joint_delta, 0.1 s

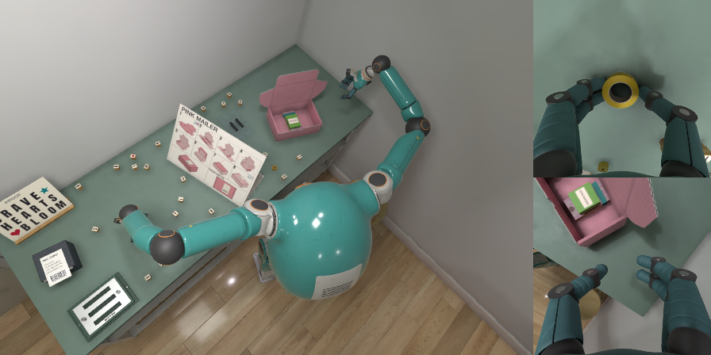R joints 94 81 -49 81 102 -88 49, 595 -340 1015, 23 27 -94, 91 -41 11, 40, tips 0 -29 145, 12 28 147, -12 28 146. L joints 78 132 -106 102 -64 45 -50, 206 666 818, 2 5 -100, 91 -41 0, 45, tips 0 31 146, 12 -30 147, -12 -31 147. Torso joints 410. Base. Camera -193 411 2133, 36 -22 -91, -27 -95 12

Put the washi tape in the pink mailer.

R500500500500500500500501t500500500i500501500m500500500 L500500500500500500500484t500497499i500503500m500502500 B500500500
